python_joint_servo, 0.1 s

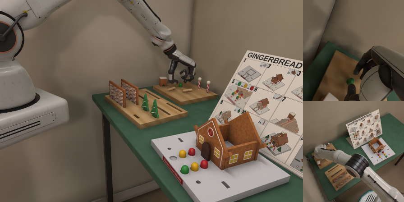R joints 4 54 72 -51 30 57, 850 -103 817, 1 -1 -100, 84 -55 1, 16, tips 24 40 155, 25 93 156, 9 62 105, -14 57 94, -30 55 85. Torso joints 523. Base. Camera -171 -673 1181, 74 55 -37, 61 -80 3
arm.servo_j([0.069, 0.945, 1.262, -0.892, 0.522, 0.993])
arm.gripper.move(0.016)
arm.move_thumb(0.024, 0.040, 0.155)
arm.move_index(0.025, 0.093, 0.156)
arm.move_middle(0.009, 0.062, 0.105)
arm.move_ring(-0.014, 0.057, 0.094)
arm.move_little(-0.030, 0.055, 0.085)
torso.move(0.523)
base.move(0.000, 0.000, 0.000)

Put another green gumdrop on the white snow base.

arm.servo_j([0.069, 0.959, 1.265, -0.919, 0.506, 1.030])
